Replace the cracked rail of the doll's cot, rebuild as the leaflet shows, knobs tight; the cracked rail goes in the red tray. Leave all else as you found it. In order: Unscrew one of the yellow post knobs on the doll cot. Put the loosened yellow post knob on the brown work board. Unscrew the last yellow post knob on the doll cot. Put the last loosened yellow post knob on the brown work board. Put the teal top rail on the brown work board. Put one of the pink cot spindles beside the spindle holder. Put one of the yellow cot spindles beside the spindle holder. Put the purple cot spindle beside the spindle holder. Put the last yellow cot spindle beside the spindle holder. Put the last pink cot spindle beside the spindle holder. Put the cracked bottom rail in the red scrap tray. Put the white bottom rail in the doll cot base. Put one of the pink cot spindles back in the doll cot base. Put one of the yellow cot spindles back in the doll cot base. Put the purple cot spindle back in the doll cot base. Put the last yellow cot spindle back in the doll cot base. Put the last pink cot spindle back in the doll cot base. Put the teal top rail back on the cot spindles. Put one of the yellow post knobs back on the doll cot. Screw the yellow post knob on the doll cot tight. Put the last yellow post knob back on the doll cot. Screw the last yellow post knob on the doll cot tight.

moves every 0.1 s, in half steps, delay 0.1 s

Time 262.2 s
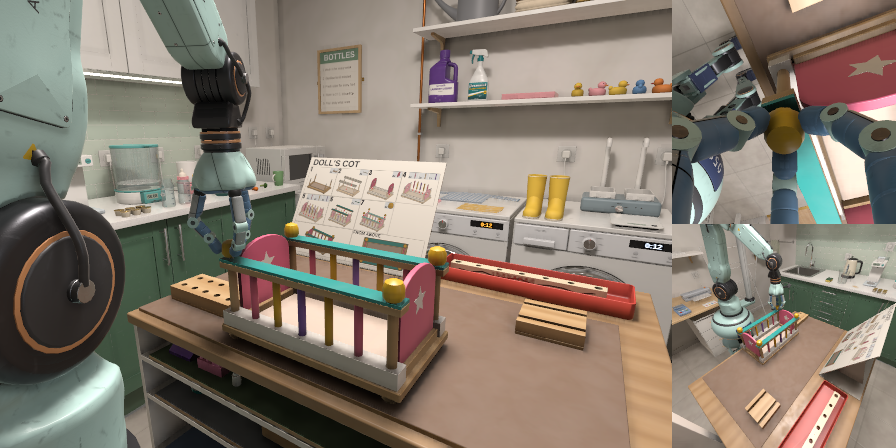C514 R452545399501600499600499501021t500481645i516510646m485510646e444432330

R498500504502612500500
R498500504502612500500
R498500502500616500500t500507497i488492493m512493494
R500500502500614500500t500502499i496497498m504498498
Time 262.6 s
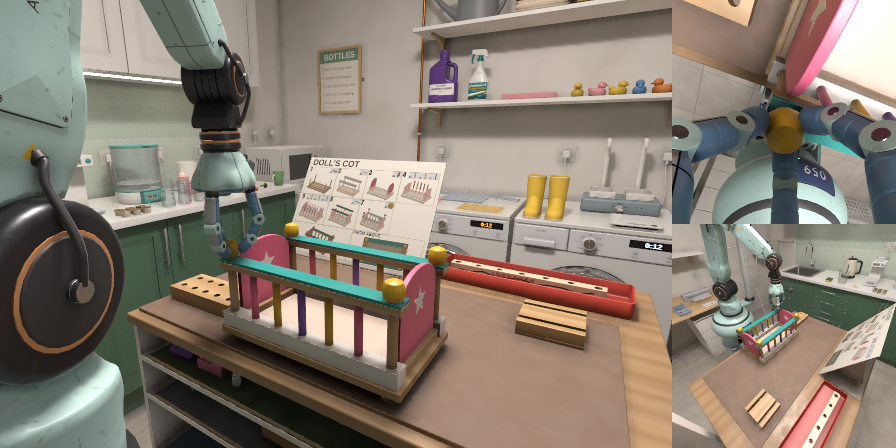C514 R452545399500600499567499426021t500481645i516510647m485510646e444432330

R500500502502596500500t500499500i500501500m499501500
R500500502502520500500t500497500i502502500m497501500
R500500502500436500500t500495500i503502500m496502500
R500500502500396500500
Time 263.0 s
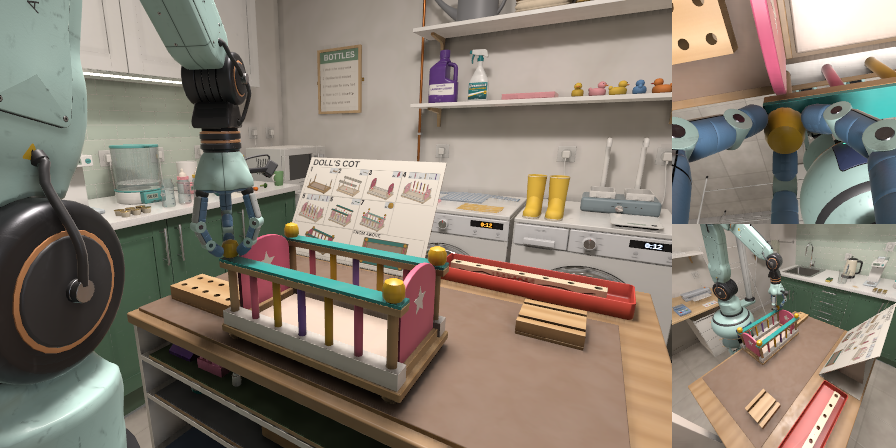C514 R452545400500600499536499407027t500478645i518512647m482511647e444432330

R500500500500388500500t500499500i502501500
R500500498500388500500i503501500m497502500
R500500500500390500500t500500501m497501500
R500500500500390500500t500499501
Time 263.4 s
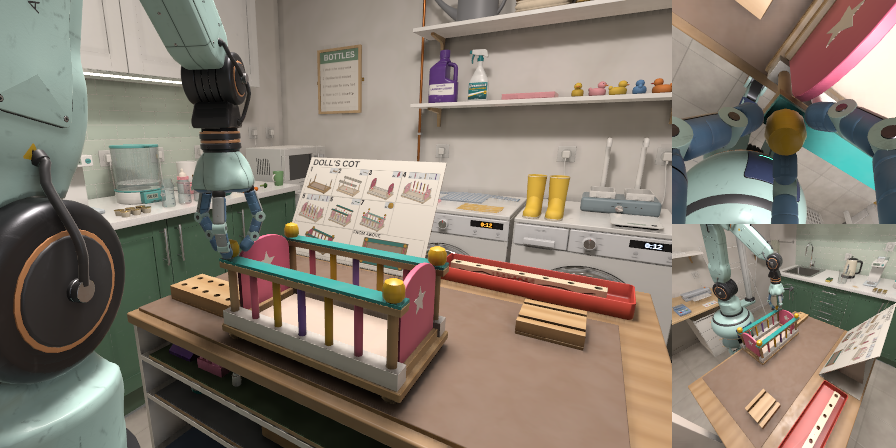C514 R452545400500600499593499463033t500476646i521513647m479513647e444432330

R500500500500388500500t500498501
R500500500500388500500
R500500500500388500500
R500500500500390500500
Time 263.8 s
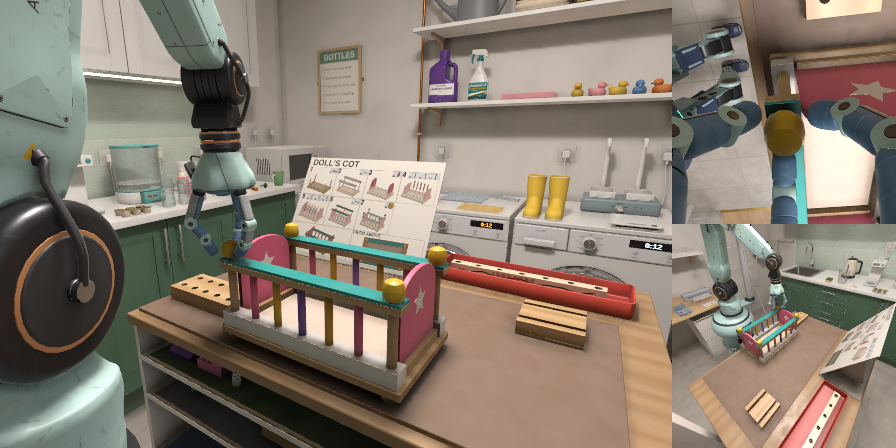C514 R452545400500600500590500544036t500474647i522513647m478513647e444432330

R500500500500388500500
R500500500498390500500
R500500500498388500500
R500502500500386500500
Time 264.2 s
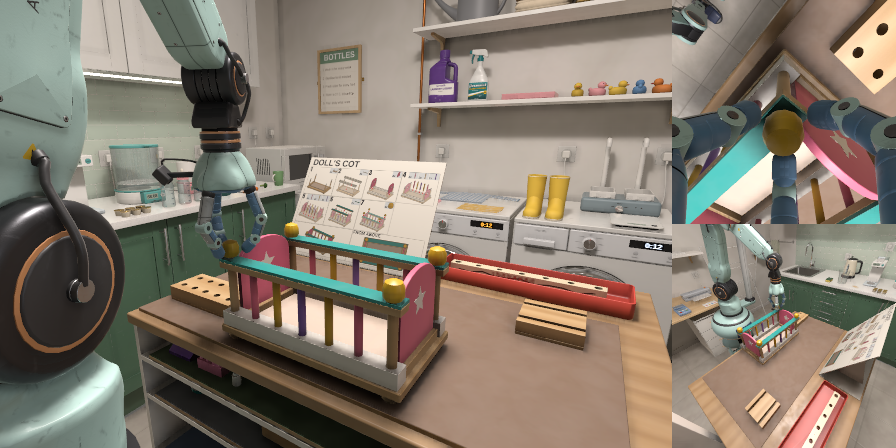C514 R452545400500600499527501596036t500474647i522513647m478513647e444432330

R500500500500388500500
R500500500500390500500
R500500500500390500500
R500500500500388500500
